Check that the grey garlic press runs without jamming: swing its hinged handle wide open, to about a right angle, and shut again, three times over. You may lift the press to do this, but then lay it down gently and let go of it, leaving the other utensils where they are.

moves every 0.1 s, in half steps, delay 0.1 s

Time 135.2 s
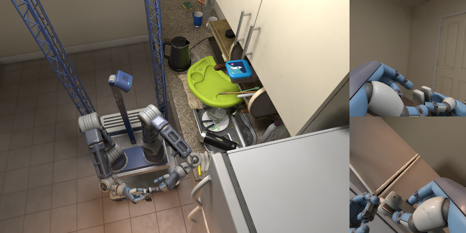C557 R460792329596482524523496403000t515532604i514548605m505538553r492536547e385766411 L471783335409540486506544590019t513483604i513438605m505464562r491467556e461766421

R498498502500500496500 L492482505484510469500
R500498502502500496500 L492482505486510471500
R500498502502500494500 L491484507486510471500
R500498502500500494500 L491484507484512469500
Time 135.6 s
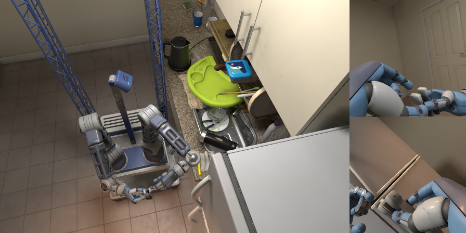C557 R460792329595479523523497403000t516532604i514547605m505538553r492536547e385766410 L470780336420558487524550583019t513483604i513438605m505464562r491467556e460766421

R500500502500500494500 L491484507484512469500
R500498502502500494500 L491484507484510469500
R500498502502500496500 L489484507486510469500
R500498504502500496500 L490484505486510471500
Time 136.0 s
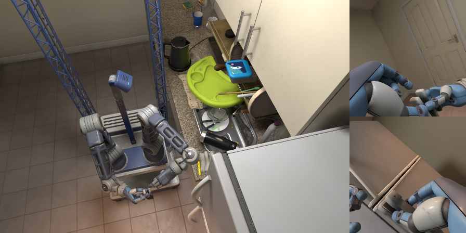C557 R460792329594475523523497403000t516532604i514547605m505538553r492536547e387766409 L469778337435575486543552574019t513483604i513438605m505464562r491467556e459766422

R500498504502500494500 L490486503484510471500
R500498502500500494500 L490490503484510469500
R500498502500500496500 L488494503486510469500
R500498502502500496500 L486496501486510469500
